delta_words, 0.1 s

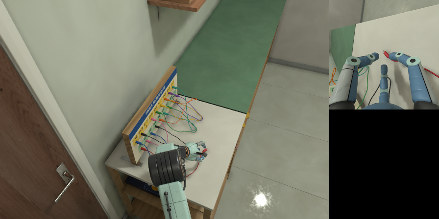R 127 1128 739, 60 64 47, -50 76 -40, 28, tips 0 -22 147, 19 11 147, -19 11 147. Base. Camera 1198, -4 73 68, 100 6 0

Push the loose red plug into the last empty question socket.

R right 3 down 12 away 3 cw 1 open 1t500500500i500500500m500500500 B500500500
